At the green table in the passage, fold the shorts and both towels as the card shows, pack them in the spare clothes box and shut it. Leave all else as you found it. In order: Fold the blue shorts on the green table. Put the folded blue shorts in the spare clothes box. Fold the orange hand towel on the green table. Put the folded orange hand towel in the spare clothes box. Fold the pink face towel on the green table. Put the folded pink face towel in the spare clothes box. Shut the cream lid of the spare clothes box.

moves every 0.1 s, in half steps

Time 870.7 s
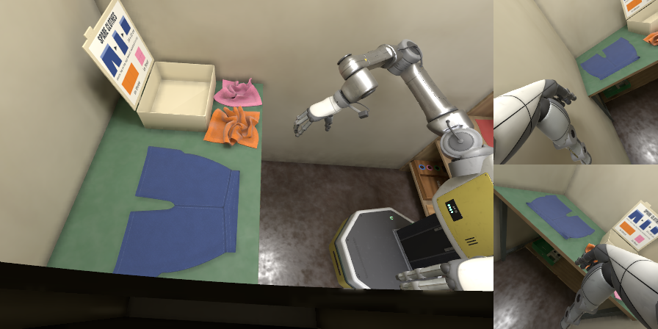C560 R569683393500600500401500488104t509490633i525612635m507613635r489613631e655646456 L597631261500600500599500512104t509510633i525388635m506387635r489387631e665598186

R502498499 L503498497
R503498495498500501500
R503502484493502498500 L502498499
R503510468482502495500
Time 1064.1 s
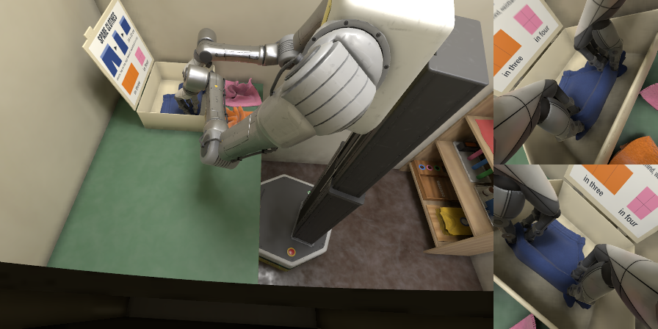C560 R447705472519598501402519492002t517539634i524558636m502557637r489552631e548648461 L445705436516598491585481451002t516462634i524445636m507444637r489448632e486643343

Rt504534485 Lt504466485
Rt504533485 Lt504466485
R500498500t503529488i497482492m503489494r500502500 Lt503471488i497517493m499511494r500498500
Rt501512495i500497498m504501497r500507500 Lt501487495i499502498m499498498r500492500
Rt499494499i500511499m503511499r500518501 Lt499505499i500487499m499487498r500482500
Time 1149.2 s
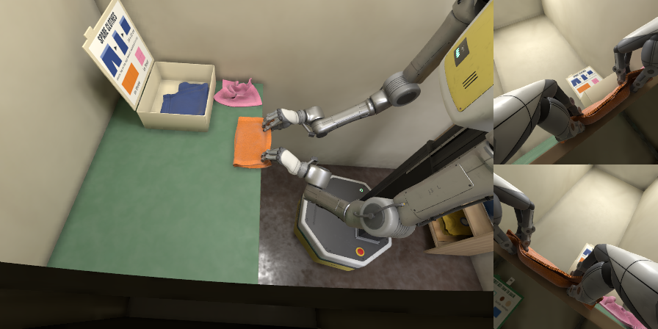C560 R528714421419557485444418490004t516538635i527556636m507559636r489554632e652659428 L526715384424556533552583477003t516464635i526445636m507444637r489447632e597653298

R494468500501500491500t504535484 L492468500495500491500t504465485
R494460500501500489500t504535484r500496498 L494460500495500491500t504465485
R494456500503500489500t504535484r500496498 L496456499496500489500t504465485
R494454500503500489500t504535484 L494456500496500489500t504465485
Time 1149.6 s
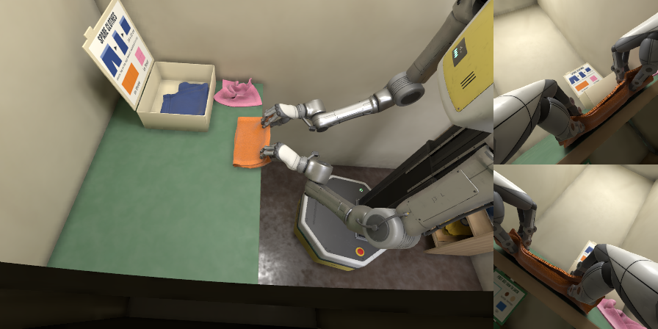C560 R526707421424563486438423488003t516538635i527556636m507558636r489551631e658660429 L525708384429564531558577475003t516464635i526445636m507445637r489448632e598652291

R488454502502500487500t504535484 L488454502495500489500t504465485
R484454501504500486500t504535484 L485454500494500487500t504465485i494521490
R481454500503500484500t504535484 L482452502493500485500t504465485
R481452500503500484500t504535484 L480450502493500485500t504465485
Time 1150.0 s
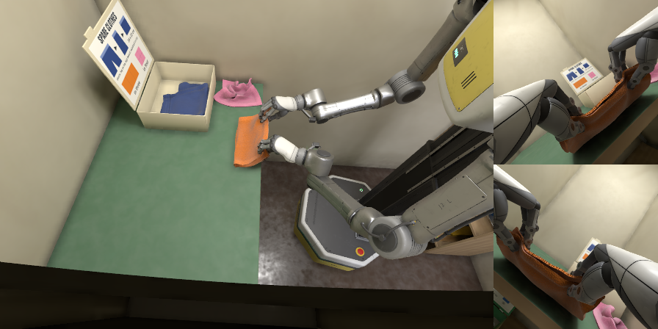C560 R523699421430571487431429487003t516538635i527556636m506558636r489551630e658660432 L522699384435571528565571472003t516464635i526445636m507445637r489448632e599651286

R480450502503500484500t504535484 L479452500493500485500t504465485
R477450501503500484500t504535484m499488494 L479452500491500486500t504465485
R477450501503500484500t504536484 L477450501491500486500t504465485
R477450501503500482500t504536484e458488555 L475450501493500485500t504465485
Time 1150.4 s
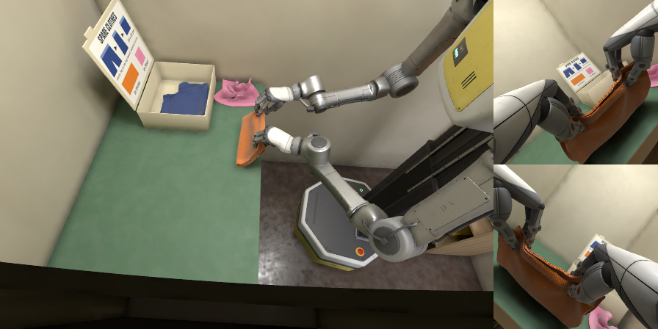C560 R518688421441580489421440485003t516537635i526555636m506558636r489550630e653659440 L516688384446580524574560468003t516464635i526445636m507445637r489448631e598650285

R478450503503500482500t505536484m500488494 L478450503493500485500t504465485
R478452505503500484500t505536484 L480452504492498488500t504464485
R480452504502500487500t505536484 L482454503492498488500t504464485
R482454503502498487500t505536484 L484454503494500487500t504464485
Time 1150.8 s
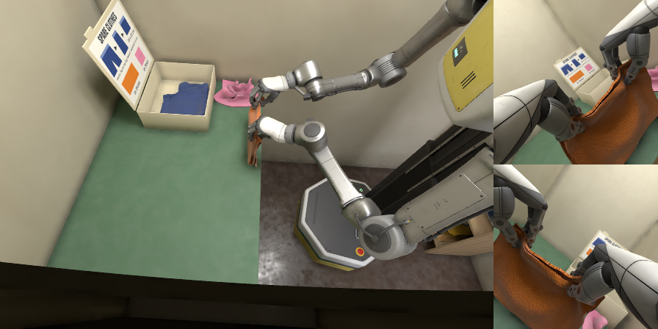C560 R514679421450586491415449485003t516537635i526555636m507558636r489550630e644655450 L512679385453586521579551466003t516464635i526445636m507446637r489448631e590647285

R483456505502498487500t505536484 L483454505494500487500t504464484
R483456507502500487500t505536484 L483458507495500489500t504464484e449474510
R484460509503500489500t505537484 L486460509495500489500t504464484
R484462509503500489500t505537484 L486462509495500489500t505464484
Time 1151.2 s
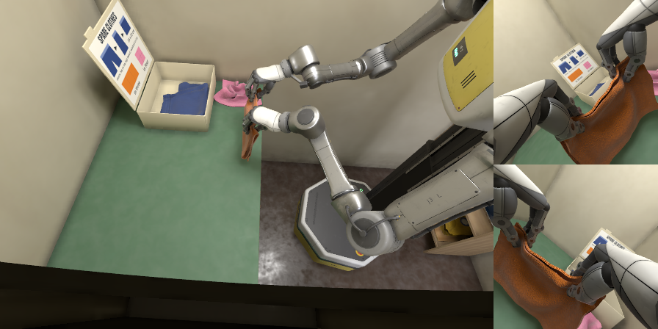C560 R510669423460591492410459484003t516537635i526555636m507557636r489550630e634651457 L508670386463591517584541464003t516464635i526446636m507446637r489448631e580642287

R486464509503500489500t505537484 L487464506495500491500t505464484
R488464508503500491500t505537483i493479490m499488494 L487464506495500491500t505464484
R493476504502500493500t505537483 L492474502496500493500t505464484
R497490503t505537483 Lt505464484
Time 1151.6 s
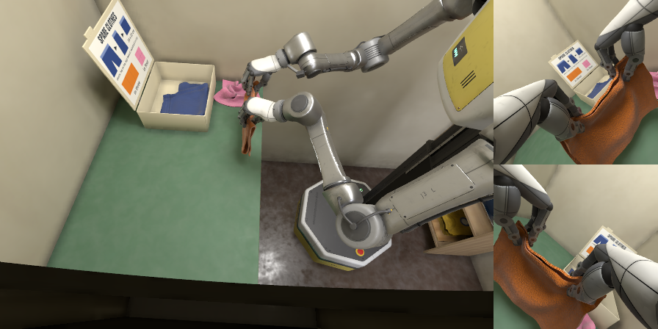C560 R507663424466594494407466483003t516537635i527555636m508557636r489550630e627648461 L505663388469594514586534463003t516464635i526446636m507446637r489448631e574639289

R501496502t505537484 Lt505464484
Rt505537484m497488495 Lt505464484
Rt505537484 Lt505464484
Rt505537483 L502500499t505464484
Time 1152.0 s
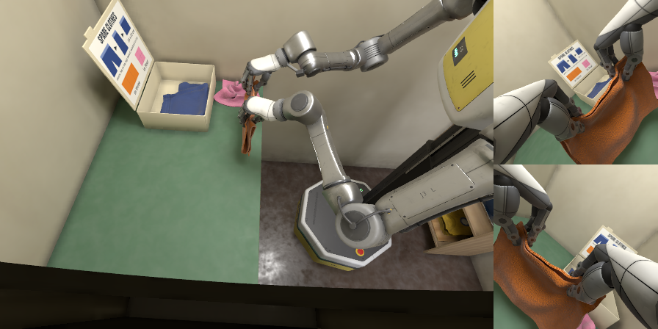C560 R507663424467594494407466483003t516537635i527555636m506557636r489550630e626647461 L506663388469594514586534463003t516464635i526446636m507446637r489448631e574638289

Rt505538483 Lt505464484
Rt505538483 Lt505464484
Rt505538483 Lt505464484
Rt505538483 Lt505464484
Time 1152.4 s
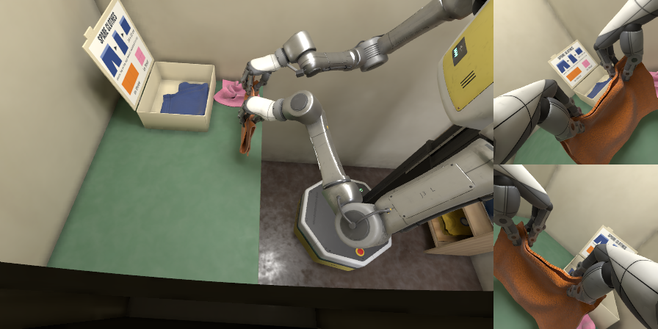C560 R507663424467594494407466483003t516537635i527555636m506557636r489550630e626647461 L505663388469594514586534463003t516464635i526446636m507446637r489448631e573638290

Rt505538483 Lt505464484
Rt505538483 Lt505464484
Rt505538483 Lt505464484
Rt505538483 Lt505464484
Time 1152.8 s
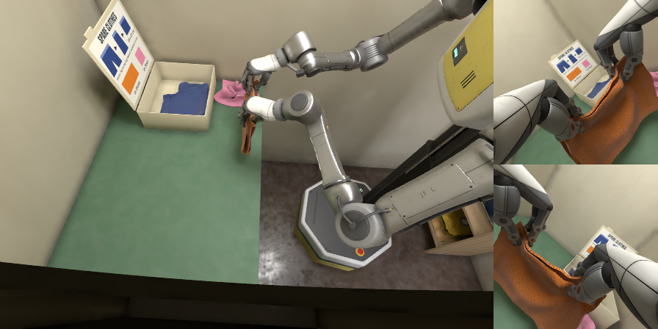C560 R507663424467594494407466483003t516537635i527555636m506557636r489550630e626647461 L505663388469594514586534463003t516464635i526446636m507446637r489448631e573638289

Rt505538483 Lt505464484
Rt505538483 Lt505464484
Rt505538483 Lt505464484
Rt505538483 Lt505464484
